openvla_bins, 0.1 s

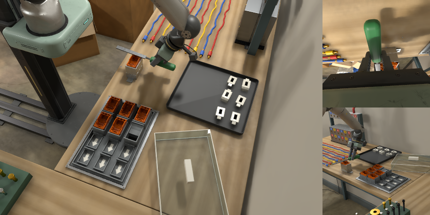R -23 -183 1042, -50 34 80, -35 76 -55, 26. Base. Camera 814, 2 -57 -82

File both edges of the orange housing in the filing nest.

135 131 127 128 129 127 45 128 128 128
